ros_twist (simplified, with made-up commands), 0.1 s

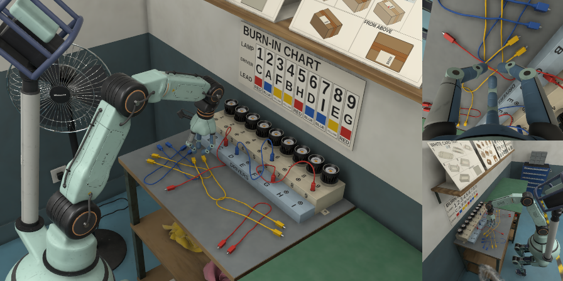R 481 95 114, -9 13 -99, 100 0 -9, 20, tips 0 -18 147, 16 9 147, -15 9 147. Base. Camera -354 -1086 1161, 49 65 -57, 80 -60 0

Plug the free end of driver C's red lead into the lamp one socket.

twist: {linear: {x: -0.127, y: -0.036, z: -0.043}, angular: {x: -0.07, y: 0.64, z: -0.18}}
gripper: {position: 0.020}
thumb: {thumb_x: 0.000, thumb_y: 0.000, thumb_z: 0.000}
index: {index_x: 0.000, index_y: 0.000, index_z: 0.000}
middle: {middle_x: 0.000, middle_y: 0.000, middle_z: 0.000}
cmd_vel: {linear: {x: 0.000, y: 0.000}, angular: {z: 0.00}}
